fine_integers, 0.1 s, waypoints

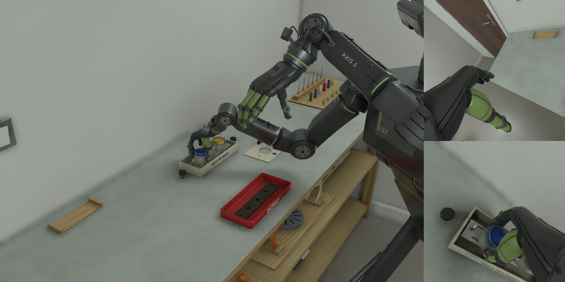R 514 -522 47, 0 -1 -100, 58 -81 1, 49, tips 15 14 124, 24 77 126, 6 78 125, -10 42 56, -22 41 51. L 534 44 451, 0 0 -100, -100 0 0, 96, tips 15 12 123, 21 -106 124, 4 -106 125, -13 -107 122, -28 -104 102. Base. Camera 965 909 885, -29 -84 -46, -95 33 0
51367,-52244,4676,29805,9565,-12,4886,1451,1385,12435,2400,7739,12566,629,7802,12536,-1044,4233,5643,-2173,4082,5106,53363,4425,45055,22215,-22208,-35,9600,1507,1198,12309,2108,-10565,12424,400,-10619,12530,-1253,-10689,12155,-2813,-10438,10222,0,0,0

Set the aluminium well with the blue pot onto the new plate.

51341,-52252,4711,29729,9549,-119,5419,1455,1073,12438,2408,8103,12561,630,8164,12537,-971,4179,5678,-2092,4005,5144,53377,4408,45050,22213,-22208,-16,9600,1507,1198,12309,2108,-10565,12424,400,-10619,12530,-1253,-10689,12155,-2813,-10438,10222,28,15,2
